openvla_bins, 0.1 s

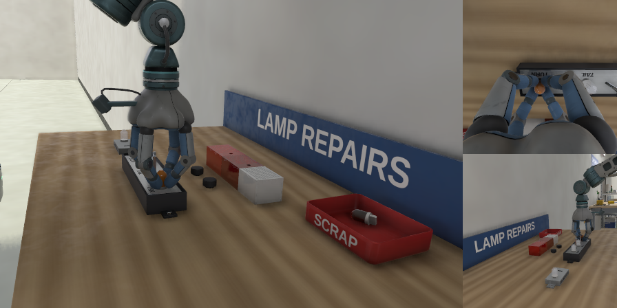R -124 42 692, -4 96 27, 36 -24 90, 12, tips 0 -17 156, 16 0 157, 0 15 157, -15 0 156. Base. Camera 1130, 5 -96 -27

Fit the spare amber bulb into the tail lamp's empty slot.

128 129 128 128 128 128 0 128 128 128 128 128 128 128 128 128 128 128 128 128 128 128
